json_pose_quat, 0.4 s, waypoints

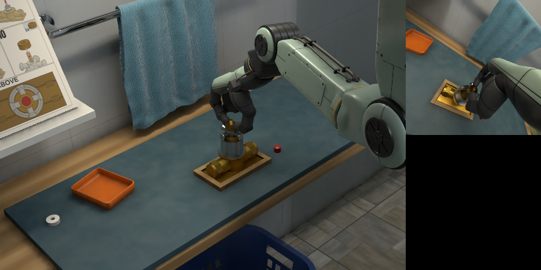R 445 -204 121, 0 0 -100, 91 -42 0, 8, tips 22 36 128, 24 74 131, 8 54 76, -13 52 67. Camera -98 792 814, 45 -72 -53, -87 -50 -6
{"arm": {"position": [0.445, -0.204, 0.121], "rotation": [0.001, 0.841, 0.540, -0.002], "gripper": 0.008, "thumb": [0.022, 0.036, 0.128], "index": [0.024, 0.074, 0.131], "middle": [0.008, 0.054, 0.076], "ring": [-0.013, 0.052, 0.067]}}

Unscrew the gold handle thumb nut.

{"arm": {"position": [0.446, -0.203, 0.120], "rotation": [-0.003, 0.704, 0.710, -0.001], "gripper": 0.000, "thumb": [0.023, 0.044, 0.125], "index": [0.026, 0.062, 0.126]}}
